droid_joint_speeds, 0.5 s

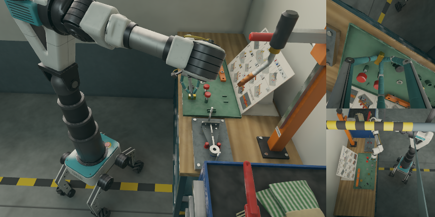R joints 33 86 -67 129 52 -71 25, 380 -470 814, 9 -19 -98, 89 45 0, 10, tips 0 -18 199, 6 6 197, -6 6 197. Torso joints 398. Base. Camera -433 -735 1583, 61 33 -72, 49 -87 2

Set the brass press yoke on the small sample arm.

[-0.09, 0.59, -0.15, 0.31, -0.02, 0.39, 0.02, 1.00, 0.000, -0.006, 0.002, 0.008, 0.003, 0.002, -0.007, 0.003, 0.002, 0.000, 0.000, 0.000, 0.000]
